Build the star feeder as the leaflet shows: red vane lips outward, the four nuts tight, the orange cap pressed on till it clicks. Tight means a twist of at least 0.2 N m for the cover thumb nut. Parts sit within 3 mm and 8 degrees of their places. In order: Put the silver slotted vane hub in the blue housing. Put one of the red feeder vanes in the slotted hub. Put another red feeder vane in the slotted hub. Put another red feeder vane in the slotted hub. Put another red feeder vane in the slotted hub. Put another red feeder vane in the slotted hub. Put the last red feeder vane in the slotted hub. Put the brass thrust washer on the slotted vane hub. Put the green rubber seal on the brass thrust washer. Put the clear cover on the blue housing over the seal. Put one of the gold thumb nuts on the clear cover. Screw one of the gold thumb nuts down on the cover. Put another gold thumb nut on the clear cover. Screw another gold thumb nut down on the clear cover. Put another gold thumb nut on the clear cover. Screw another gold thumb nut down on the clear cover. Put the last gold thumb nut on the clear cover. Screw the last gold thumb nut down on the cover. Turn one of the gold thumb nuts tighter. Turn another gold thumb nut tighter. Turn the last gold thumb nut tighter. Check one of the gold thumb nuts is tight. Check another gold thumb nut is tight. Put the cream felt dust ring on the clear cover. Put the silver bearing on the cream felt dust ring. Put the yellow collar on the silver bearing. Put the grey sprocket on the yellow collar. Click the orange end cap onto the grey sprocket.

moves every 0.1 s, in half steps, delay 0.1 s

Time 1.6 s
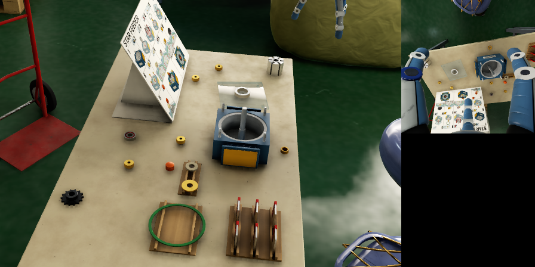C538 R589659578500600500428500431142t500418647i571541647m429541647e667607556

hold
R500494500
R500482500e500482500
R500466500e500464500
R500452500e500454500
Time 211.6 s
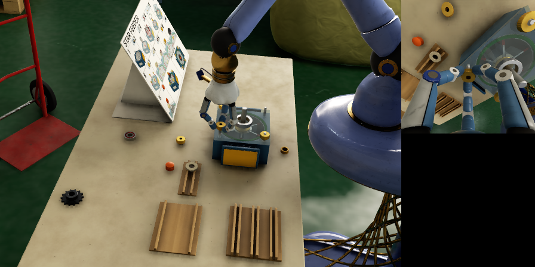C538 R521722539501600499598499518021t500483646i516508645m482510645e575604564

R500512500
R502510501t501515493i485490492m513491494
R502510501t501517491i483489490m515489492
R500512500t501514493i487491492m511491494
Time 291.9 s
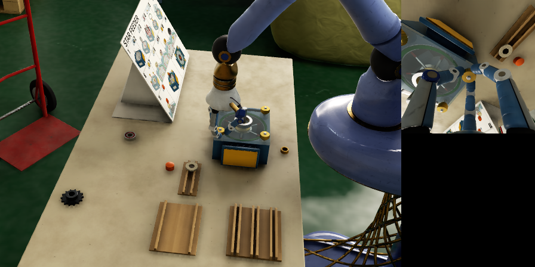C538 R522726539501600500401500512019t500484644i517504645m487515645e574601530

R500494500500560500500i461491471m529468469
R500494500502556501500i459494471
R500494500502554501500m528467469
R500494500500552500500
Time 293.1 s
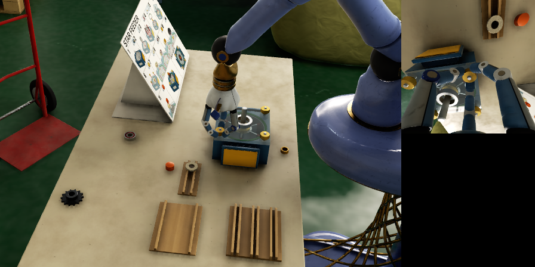C538 R522726539501600501430500571019t500485644i518502645m486513645e574603524

Rt500508496i484498493m512490493
Rt500499500i501500500m501501500
Rt500499500i501501500m500501500
Rt500499500i500501500m498500500
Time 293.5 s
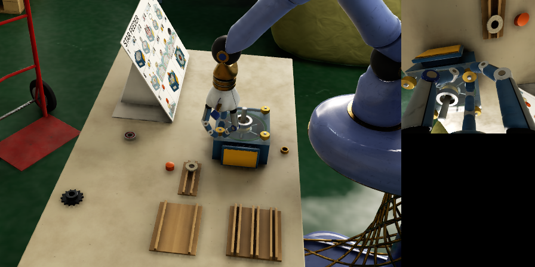C538 R522726539501600501430500571021t500484645i520502645m486514646e574603524

R500500500t500498500i500502500m498500500
Rt500496500i501502500m496501500
Ri501503500
Rt500499500i501503499m498501500
Ri501501499
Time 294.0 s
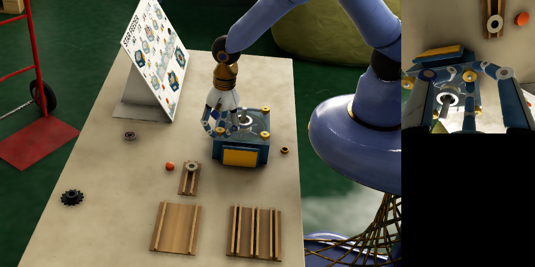C538 R522726539501600501430500572029t500479645i522504646m482515646e574603524

R500496500500498500500
R503478500500496500500t500499501i500502501m499499500
R506454500500490500500t500497501i500505501m498498500
R530436496500464500500t500496501i500506501m497498500
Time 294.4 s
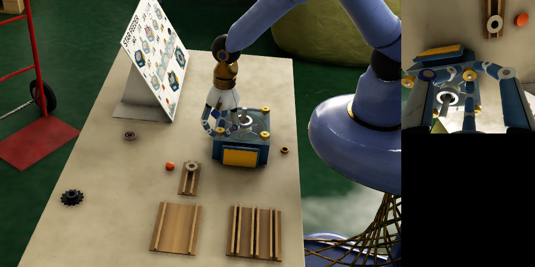C538 R522724539501600501429500571030t500479645i523505645m481515646e575602524

R556432496500434500500t500496501i500505501
R580454493498412499500
R593488493498402499500i500502501m499500501
R594518492498402499500
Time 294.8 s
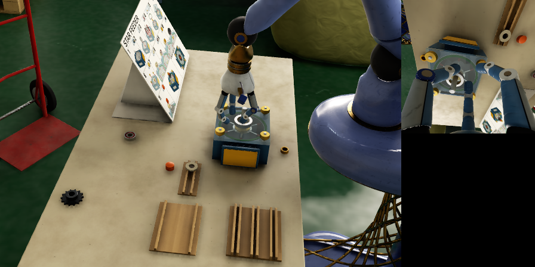C538 R535712538500600500404500528035t500475646i522512646m479513646e593590531

R587534491498412499500
R566542494501432498500
R541538496501456498500
R520524499498478499500
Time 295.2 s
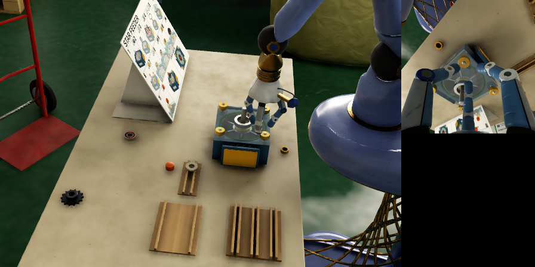C538 R551719536500600500404500471036t500474646i523513647m478514647e595589534

hold
hold
hold
hold
R500500500
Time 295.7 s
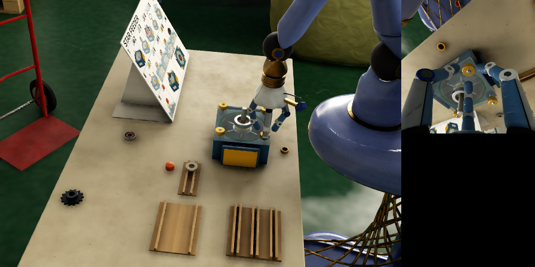C538 R552721536500600500406500465036t500474646i523513647m478514647e595589534

R500502500
R498504499
hold
R500500500
hold
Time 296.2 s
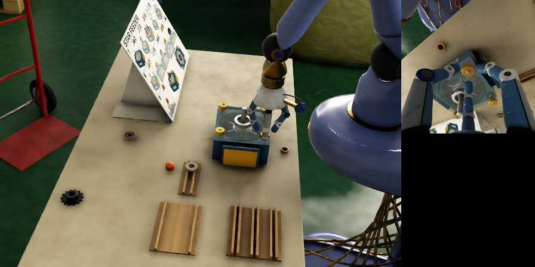C538 R552722536500600500406500465036t500474646i523513647m478514647e594589534

hold
R500500500
R500502500
R498506499503500500500
R498508499
R500510500500500500500
